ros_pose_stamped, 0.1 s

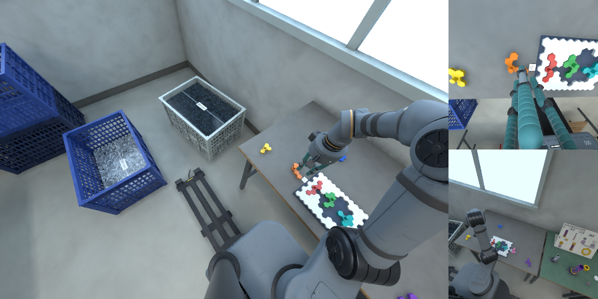R 428 230 873, 0 -1 -100, 70 -71 1, 32. Base. Camera -20 223 1504, 30 40 -86, 80 -60 0
pose: {position: {x: 0.4277, y: 0.2304, z: 0.8732}, orientation: {x: 0.926, y: 0.378, z: -0.001, w: 0.003}}
gripper: {position: 0.0321}
base: {forward: 0.0000, left: 0.0000, turn_left: 0.000}

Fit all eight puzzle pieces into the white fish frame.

pose: {position: {x: 0.4287, y: 0.2574, z: 0.8620}, orientation: {x: 0.913, y: 0.407, z: -0.001, w: 0.003}}
base: {forward: 0.0000, left: -0.0001, turn_left: 0.000}
